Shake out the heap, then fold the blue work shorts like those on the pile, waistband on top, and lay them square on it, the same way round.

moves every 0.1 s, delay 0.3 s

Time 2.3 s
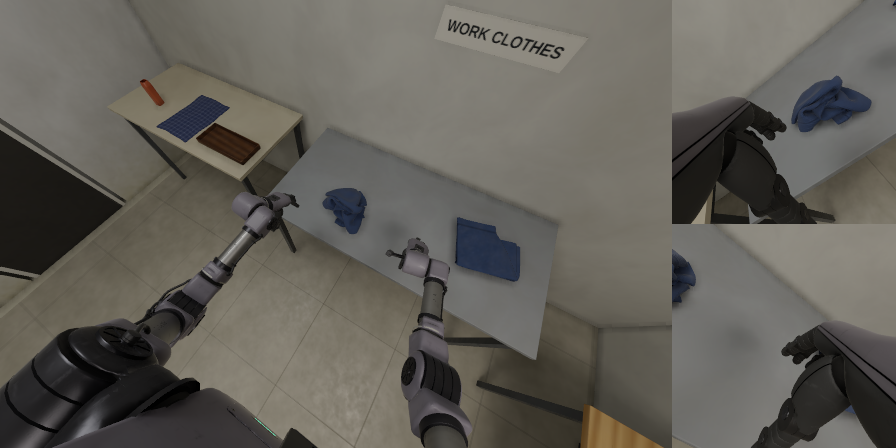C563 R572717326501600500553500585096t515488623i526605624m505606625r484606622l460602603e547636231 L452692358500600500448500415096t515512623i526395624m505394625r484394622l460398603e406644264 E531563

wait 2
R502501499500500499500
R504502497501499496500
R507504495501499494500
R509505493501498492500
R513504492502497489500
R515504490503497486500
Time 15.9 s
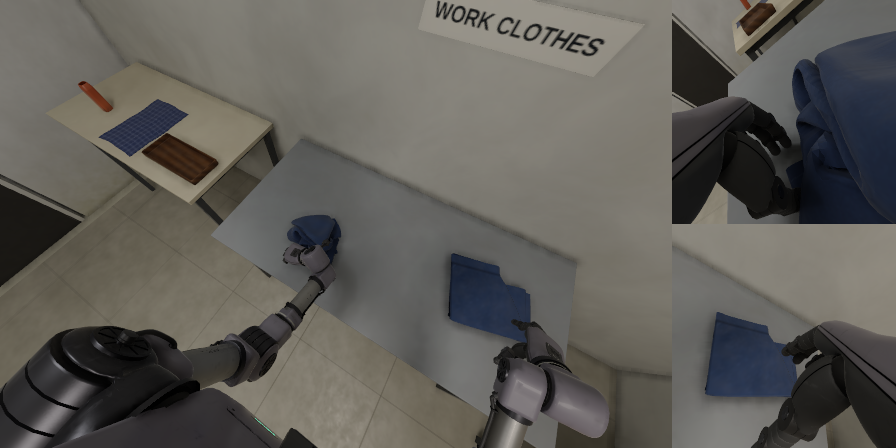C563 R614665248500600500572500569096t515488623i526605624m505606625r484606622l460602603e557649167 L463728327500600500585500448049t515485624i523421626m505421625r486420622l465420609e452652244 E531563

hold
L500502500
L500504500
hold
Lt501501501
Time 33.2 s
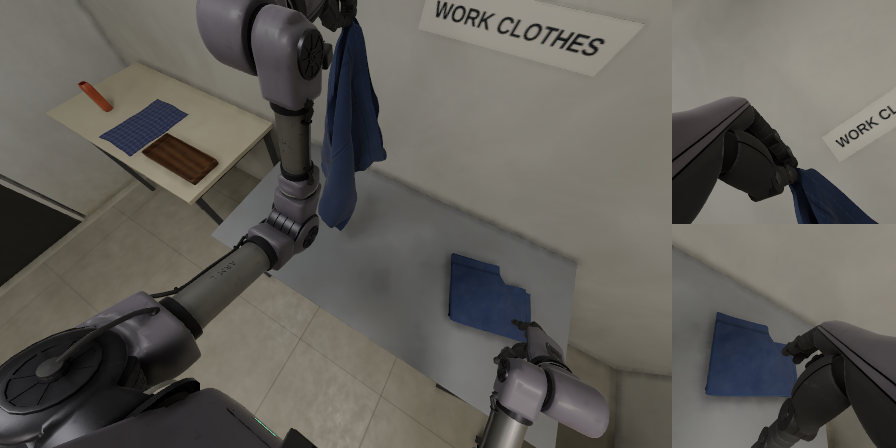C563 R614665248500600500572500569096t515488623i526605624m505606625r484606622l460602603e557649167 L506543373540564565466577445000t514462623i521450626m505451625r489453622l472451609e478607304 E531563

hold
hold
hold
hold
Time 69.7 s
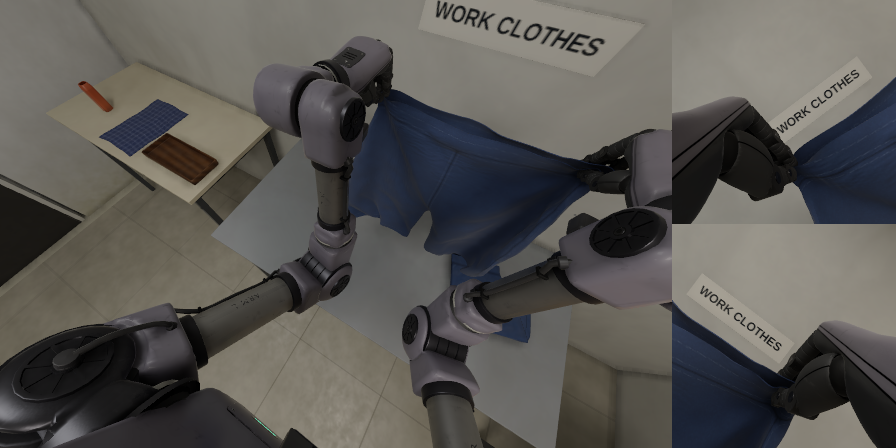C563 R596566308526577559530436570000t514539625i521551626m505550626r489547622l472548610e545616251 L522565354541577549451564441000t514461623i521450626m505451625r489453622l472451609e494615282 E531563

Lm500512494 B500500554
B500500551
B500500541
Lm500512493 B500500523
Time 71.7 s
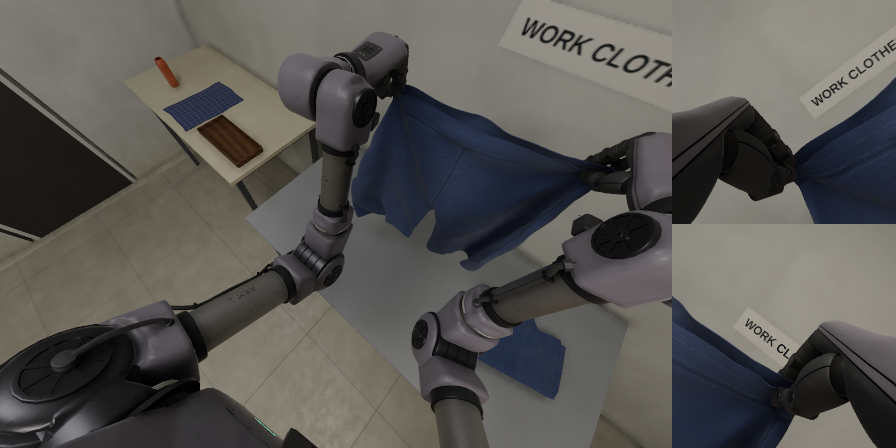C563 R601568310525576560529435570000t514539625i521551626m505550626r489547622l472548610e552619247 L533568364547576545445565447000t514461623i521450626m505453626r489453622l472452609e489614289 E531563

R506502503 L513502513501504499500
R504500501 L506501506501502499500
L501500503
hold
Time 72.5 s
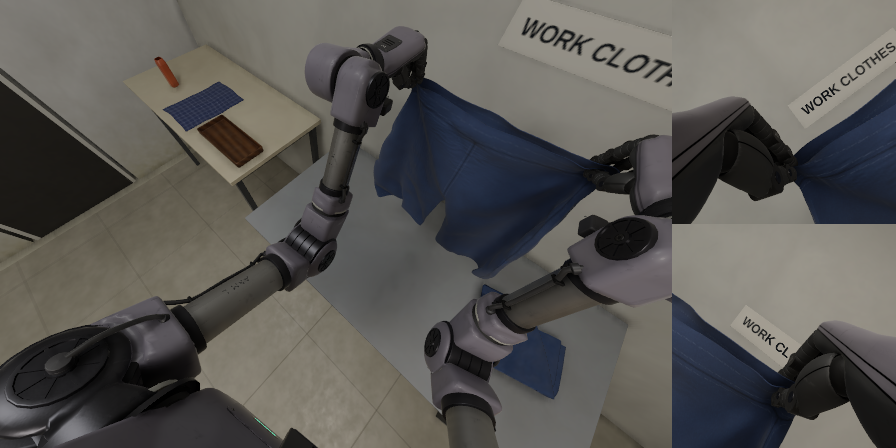C563 R606570312524574562528433569000t514539625i521551626m505550626r489547622l472548610e556621244 L543570372552574542442567454000t514461623i521450626m505453625r489453622l472452609e487612293 E531563

R501456501 L500456501
R500496499 L500496500
R500558499 L500558499
R500605501 L500605500
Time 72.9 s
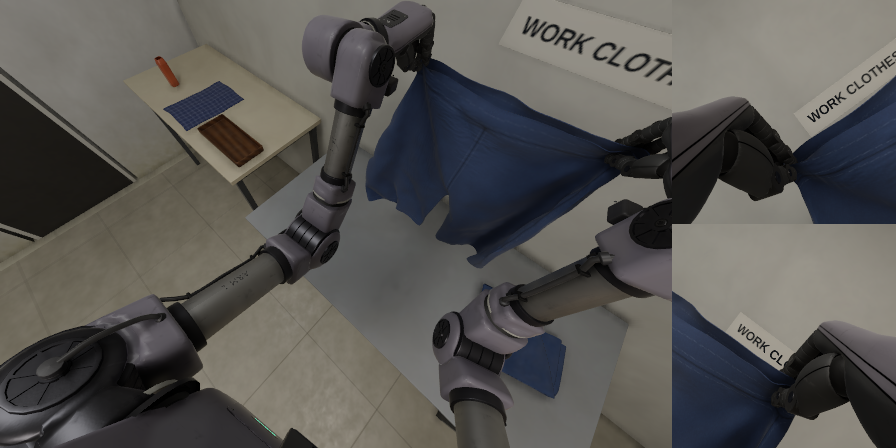C563 R606556312525574563527433569000t514539625i521551626m505550626r489547622l472548610e561610250 L543556372553574542442567454000t514461623i521450626m505453625r489453622l472452609e489602298 E531563

R498590498 L498591498
R499531497 L498531499
R503456503 L502456504
R502399502 L501399502
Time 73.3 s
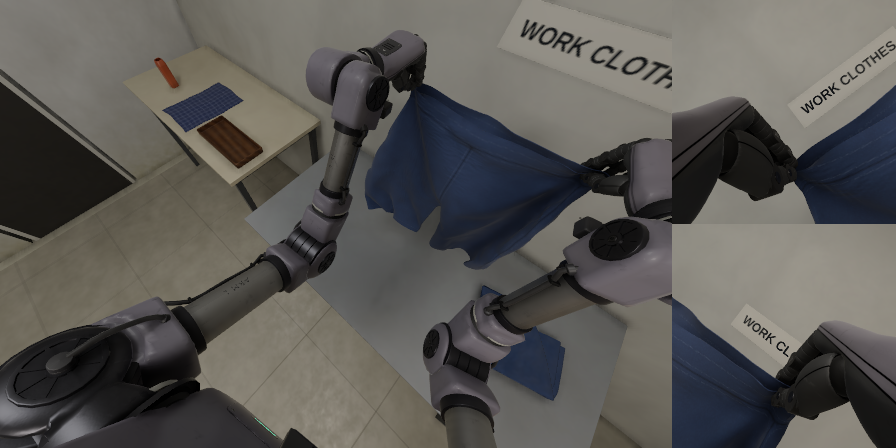C563 R606585313524575561528434570000t514539625i521551626m505550626r489547622l472548610e551631236 L543585372552575541441566453000t514461623i521450626m505453625r489453622l472452609e484622287 E531563

R501401501 L500401501
R500455499 L499454500
R498530497 L499531497m500508495
R500592500 L501592500
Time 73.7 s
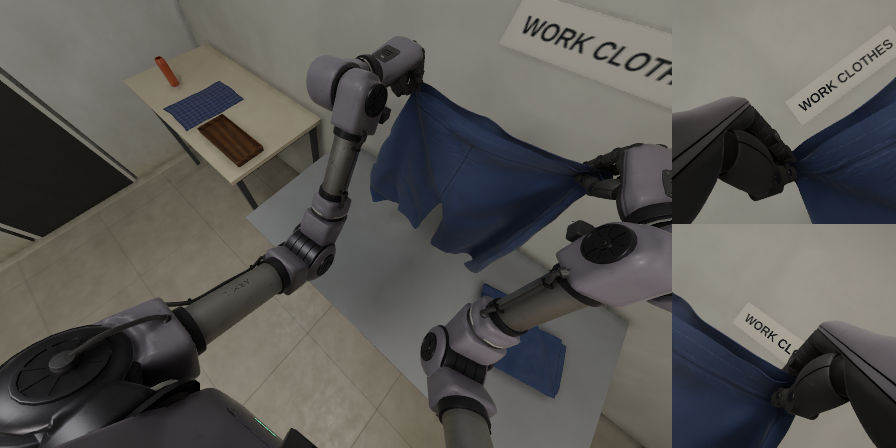C563 R606560313525574563527432568000t514539625i521551626m505550626r489547622l472548610e560611249 L543560373553573542442568454000t514460623i521450626m505454625r489453622l472452609e489604297 E531563

R499604499 L500605499
R499560497 L498560498
R501488501 L500487502
R502419503 L502418503
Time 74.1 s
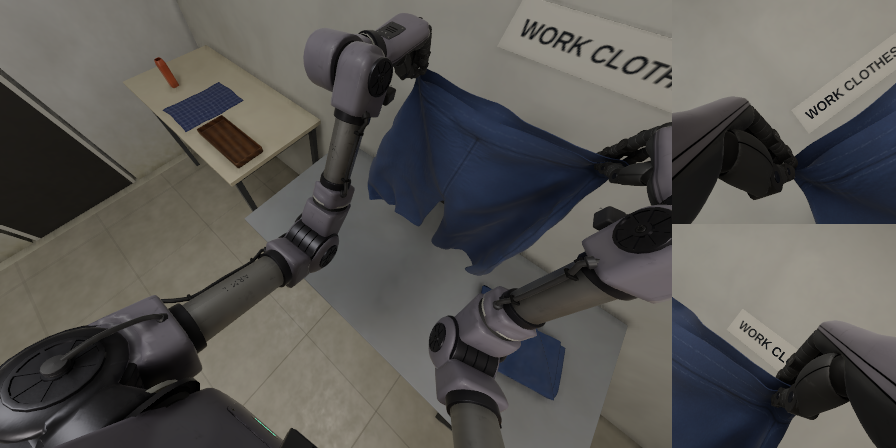C563 R606580313524575562528434570000t514539625i521551626m505550626r489547622l472548610e552629237 L543579373552575541442566453000t514458623i521449626m505457623r489453622l472452609e484620288 E531563

R501392501 L501392502
R501431499 L500431501
R499497498 L498497498
R499565499 L499566498
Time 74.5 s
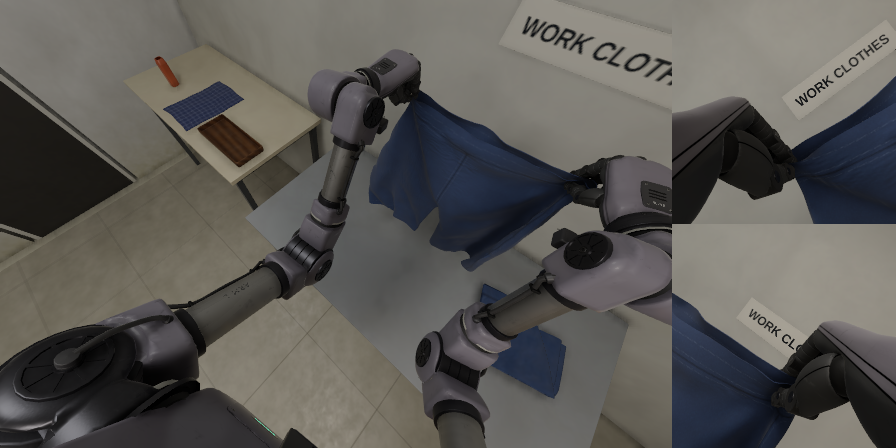C563 R606566313525574563527433569000t514539625i521551626m505550626r489547622l472548610e559614248 L543566373553574542442568454000t514458623i521449626m505457623r489453622l472452609e489605297 E531563

R500593500 L500594500
R499566498 L499567498
R500518499
L502498503
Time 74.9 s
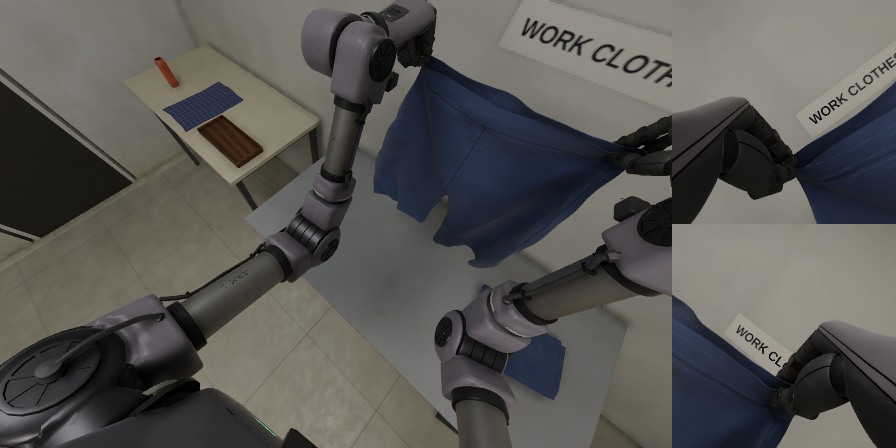C563 R606573313524575562528434569000t514539625i521551626m505550626r489547622l472548610e554626240 L543573373552575542442567454000t514458623i521449626m505457623r489453622l472452609e485617290 E531563

hold
hold
hold
hold
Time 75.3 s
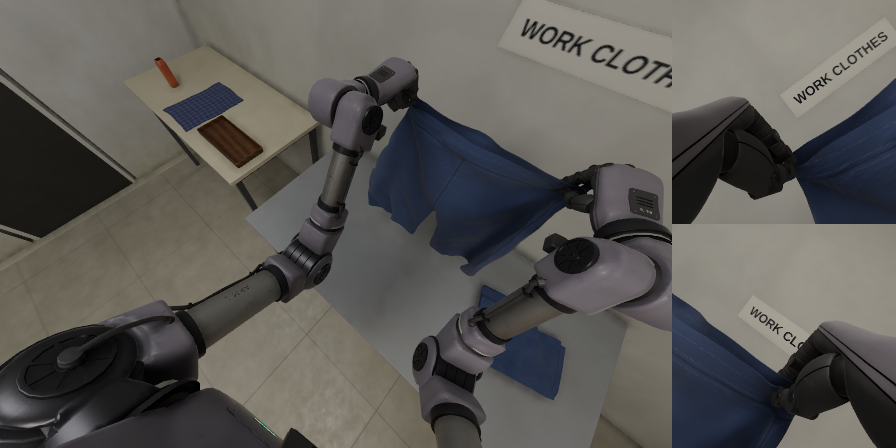C563 R606583312525574562527433569000t514539625i521551626m505550626r489547622l472548610e552629237 L543583372552574542442567454000t514458623i521449626m505457623r489453622l472452609e484620288 E531563

hold
hold
hold
hold
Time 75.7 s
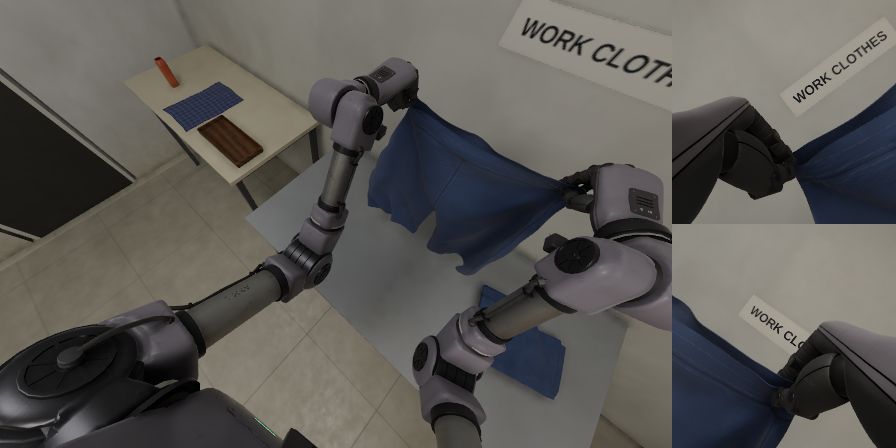C563 R606583312525574562528433569000t514539625i521551626m505550626r489547622l472548610e552629238 L543583372552574542442567454000t514458623i521449626m505457623r489453622l472452609e484620288 E531563

hold
hold
hold
hold
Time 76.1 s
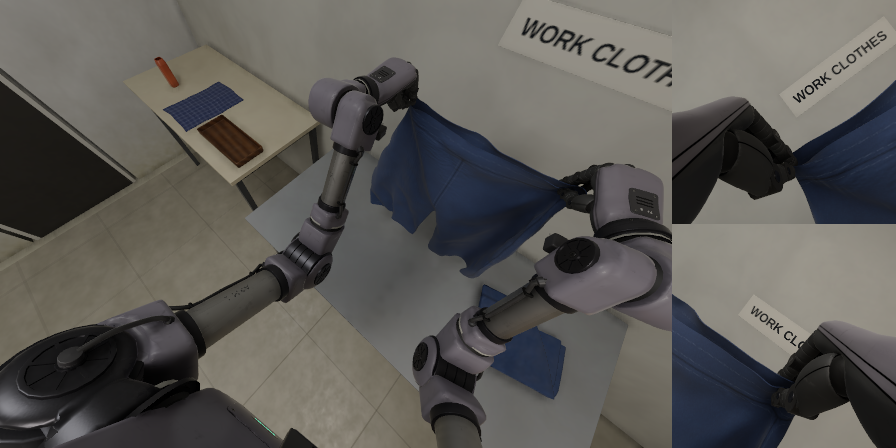C563 R606583312525574562528433569000t514539625i521551626m505550626r489547622l472548610e552629238 L543583372552574542442567454000t514458623i521449626m505457623r489453622l472452609e484620288 E531563

hold
hold
hold
hold
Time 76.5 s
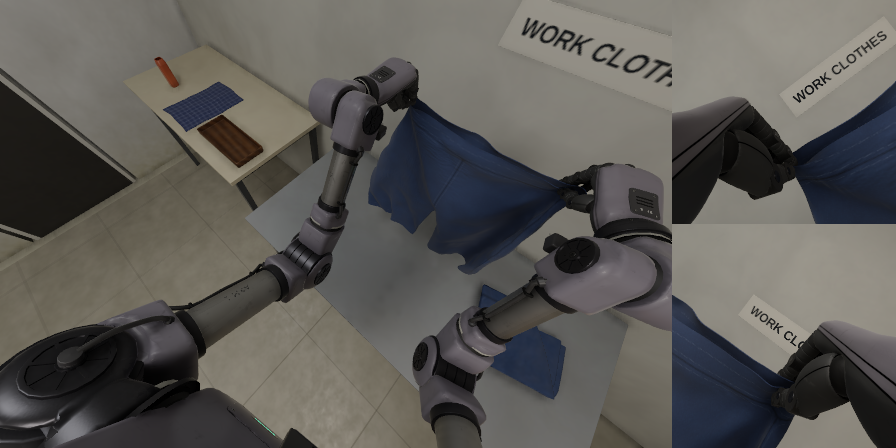C563 R606583312525574562528433569000t514539625i521551626m505550626r489547622l472548610e552629238 L543583372552574542442567454000t514458623i521449626m505457623r489453622l472452609e484620288 E531563

hold
hold
hold
hold
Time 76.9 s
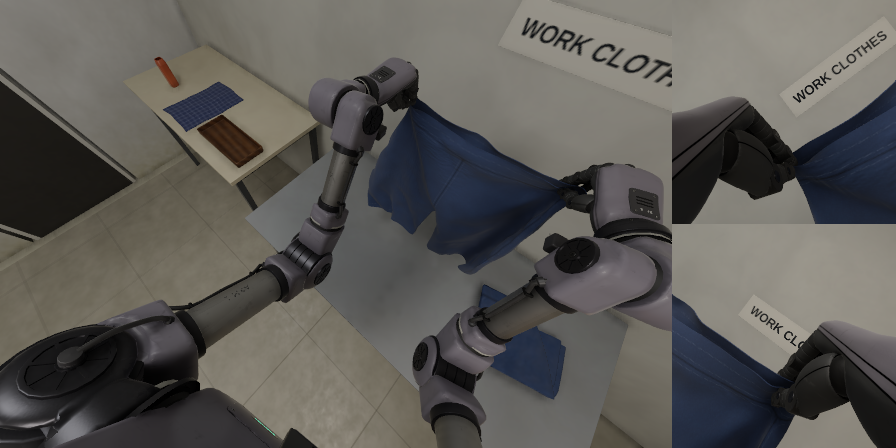C563 R606583312525574562528433569000t514539625i521551626m505550626r489547622l472548610e552629238 L543583372552574542442567454000t514458623i521449626m505457623r489453622l472452609e484620288 E531563

hold
hold
hold
hold
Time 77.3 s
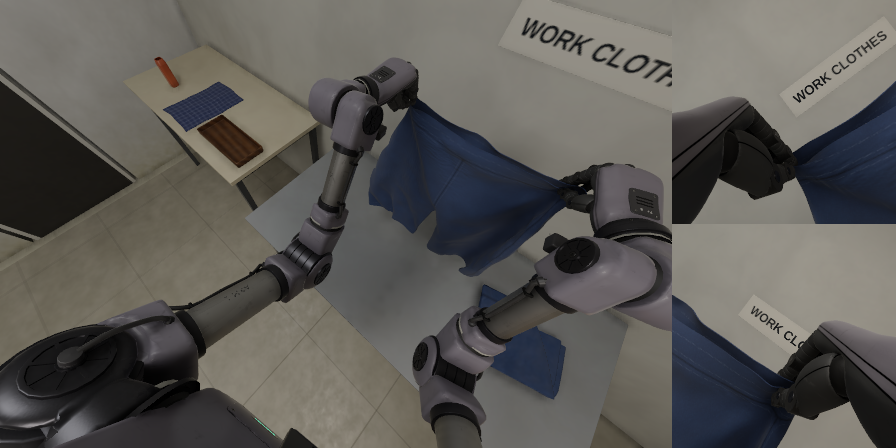C563 R606583312525574562528433569000t514539625i521551626m505550626r489547622l472548610e552629238 L543583372552574542442567454000t514458623i521449626m505457623r489453622l472452609e484620288 E531563

hold
hold
hold
hold
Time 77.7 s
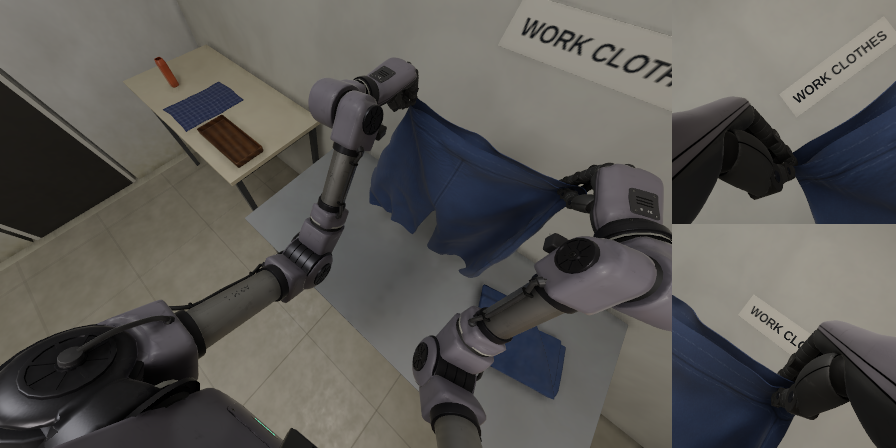C563 R606583312525574562528433569000t514539625i521551626m505550626r489547622l472548610e552629238 L543583372552574542442567454000t514458623i521449626m505457623r489453622l472452609e484620288 E531563

hold
hold
hold
hold
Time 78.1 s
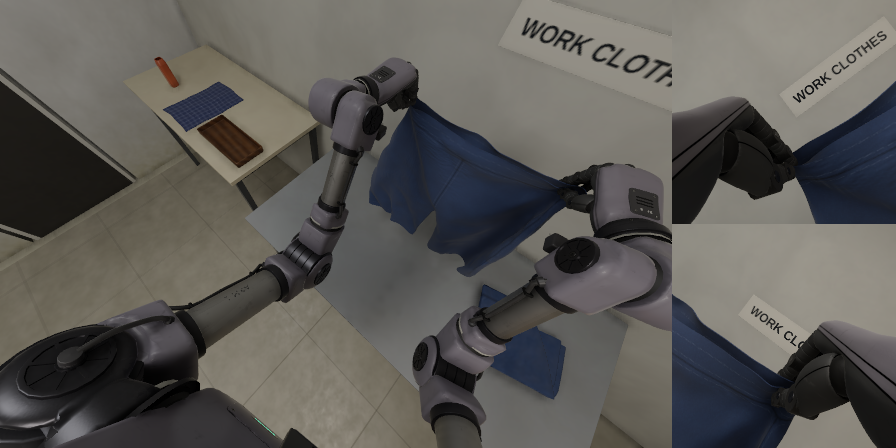C563 R606583312525574562528433569000t514539625i521551626m505550626r489547622l472548610e552629238 L543583372552574542442567454000t514458623i521449626m505457623r489453622l472452609e484620288 E531563

hold
hold
hold
hold
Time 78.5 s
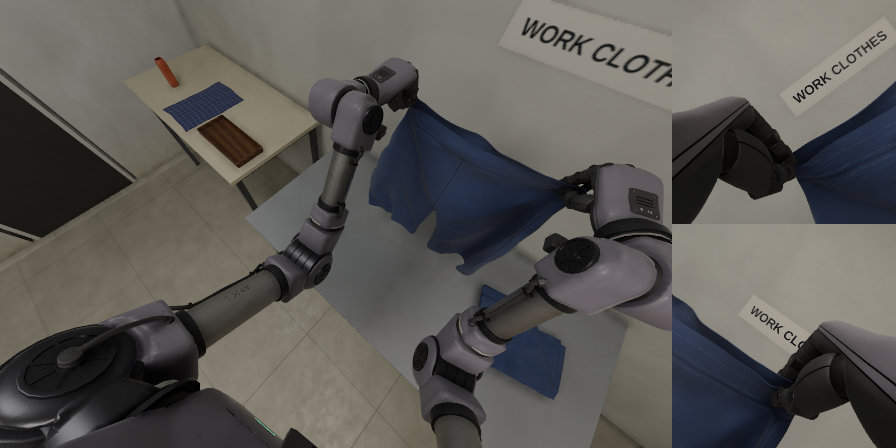C563 R606583312525574562528433569000t514539625i521551626m505550626r489547622l472548610e552629238 L543583372552574542442567454000t514458623i521449626m505457623r489453622l472452609e484620288 E531563

hold
hold
hold
hold
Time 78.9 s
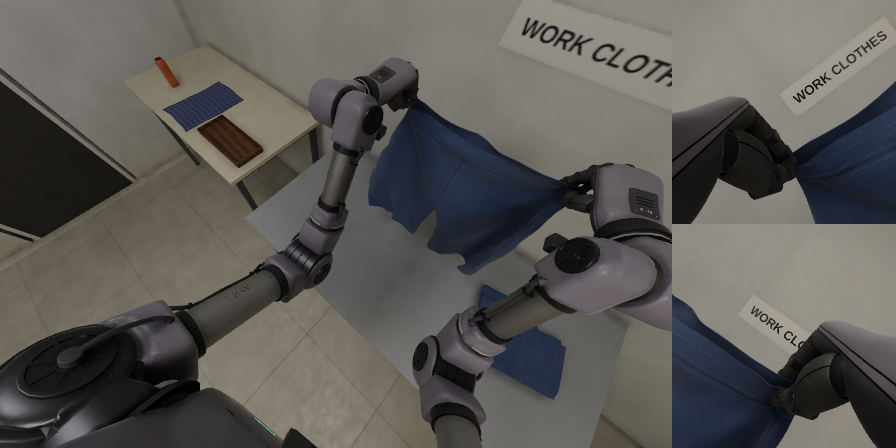C563 R606583312525574562528433569000t514539625i521551626m505550626r489547622l472548610e552629238 L543583372552574542442567454000t514458623i521449626m505457623r489453622l472452609e484620288 E531563

hold
hold
hold
hold
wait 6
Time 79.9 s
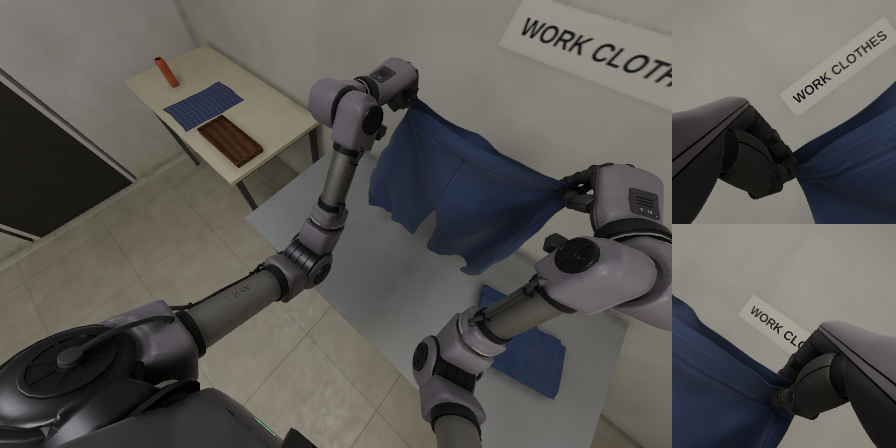C563 R606583312525574562528433569000t514539625i521551626m505550626r489547622l472548610e552629238 L543583372552574542442567454000t514458623i521449626m505457623r489453622l472452609e484620288 E531563

hold
hold
hold
hold
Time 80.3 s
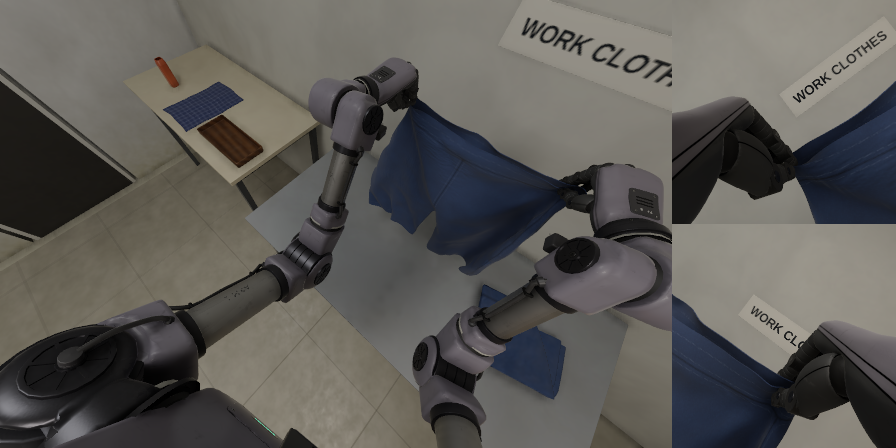C563 R606583312525574562528433569000t514539625i521551626m505550626r489547622l472548610e552629238 L543583372552574542442567454000t514458623i521449626m505457623r489453622l472452609e484620288 E531563

hold
hold
hold
hold
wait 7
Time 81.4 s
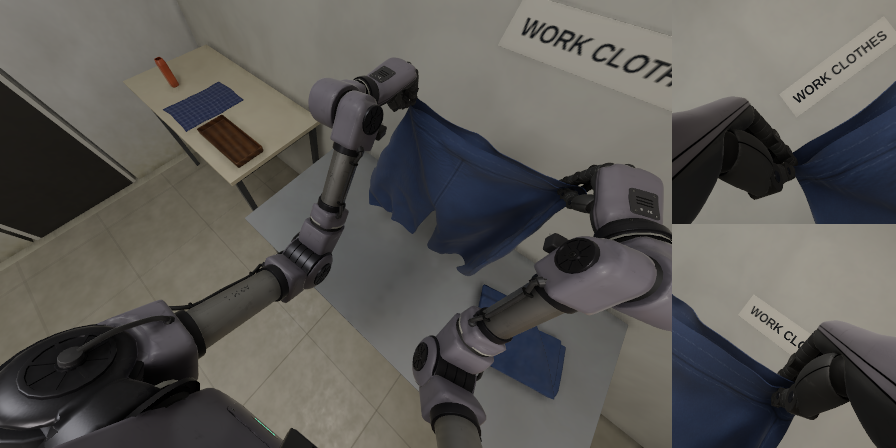C563 R606583312525574562528433569000t514539625i521551626m505550626r489547622l472548610e552629238 L543583372552574542442567454000t514458623i521449626m505457623r489453622l472452609e484620288 E531563

hold
hold
hold
hold
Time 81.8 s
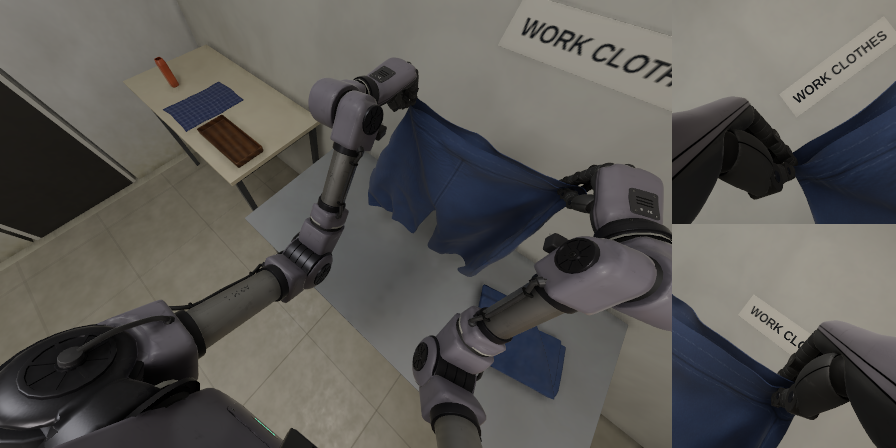C563 R606583312525574562528433569000t514539625i521551626m505550626r489547622l472548610e552629238 L543583372552574542442567454000t514458623i521449626m505457623r489453622l472452609e484620288 E531563

R502504502 L501504502
R504509504501500499500 L503509504501500500500
R507511507502500499500 L507512507501500499500
R510511510502500499500 L510511511502500498500
R514510514503500499500 L513510515502500497500
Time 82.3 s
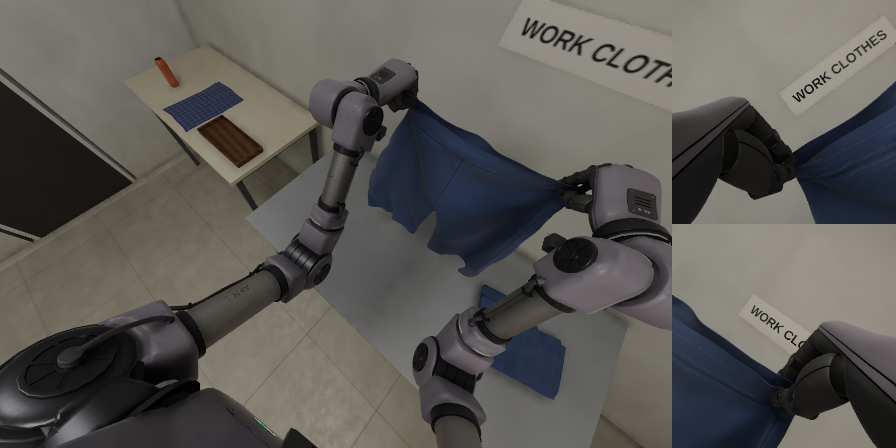C563 R607585313525574562527433569000t514539625i521551626m505550626r489547622l472548610e552630237 L543585373552574542442567454000t514458623i521449626m505457623r489453622l472452609e484621288 E531563

R516511516504500499500 L515510517502500497500
R517511518504500498500 L517510518503500497500
R519511520504500498500 L519511520503500496500
R520510520505500498500 L519511520503499496500
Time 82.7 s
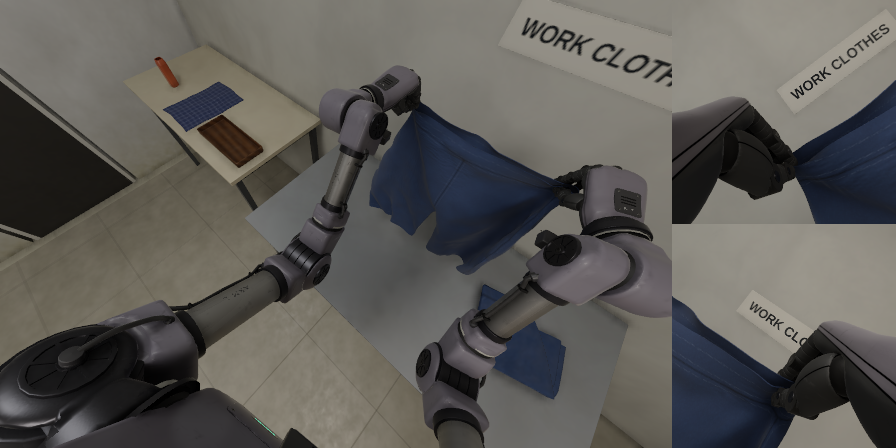C563 R612590319526571565526430566000t514539625i521551626m505550626r489547622l472548610e555632234 L549589379555571544444570456000t514458623i521449626m505457623r489453622l472452609e484620289 E531563

R520510520505500498500 L519511520503499496500
R518510519504500498500 L518511519503500496500
R517510517504500499500 L516510518503500497500
R514511515504500499500 L514510515503500498500
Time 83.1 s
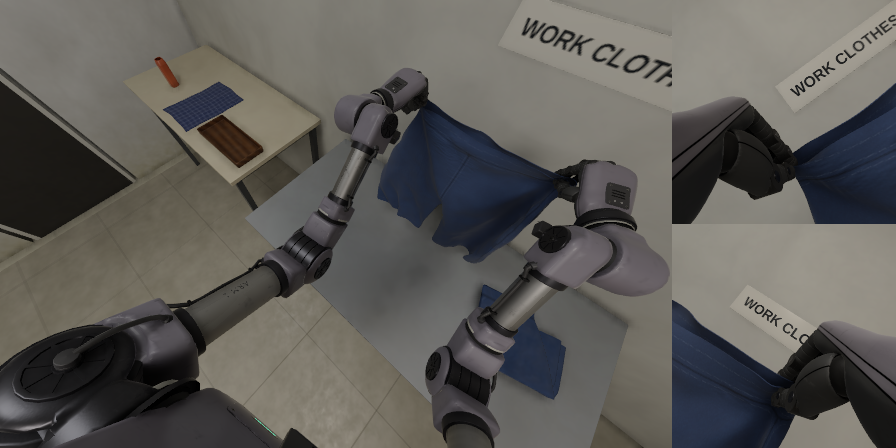C563 R621594328527566570524425562000t514539625i521551626m505550626r489547622l472548610e560631233 L557594388558567546448575458000t514458623i521449626m505457623r489453622l472452609e485616292 E531563

R512510512 L512510512502500498500
R508510508502500499500 L507511508501500498500
R505511504 L504511505
R499515499500500500500 L499514500
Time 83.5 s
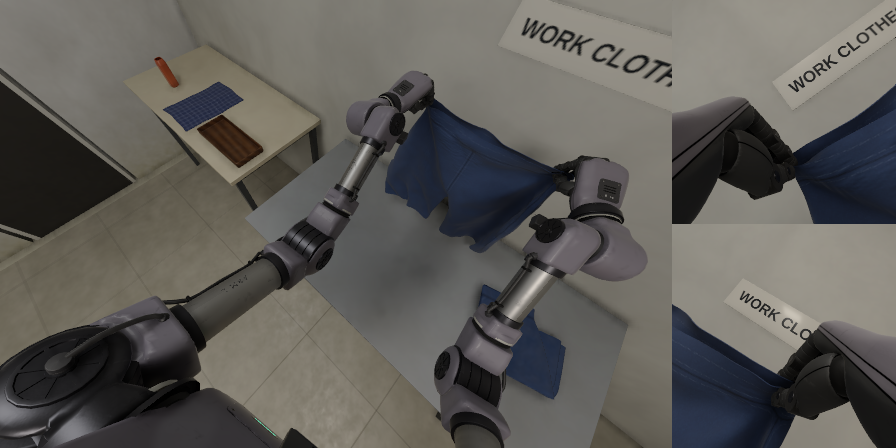C563 R627599335528563572523422558000t514539625i521551626m505550626r489547622l472548610e563629233 L564599394561563548451578461000t514458623i521449626m505457623r489453622l472452609e486611295 E531563

R495517495498500500500 L495517495500500501500
R491520491497499501500 L491520490499500502500
R488522487497498501500 L488522487498500503500
R484525483498498501500 L484526483498500503500
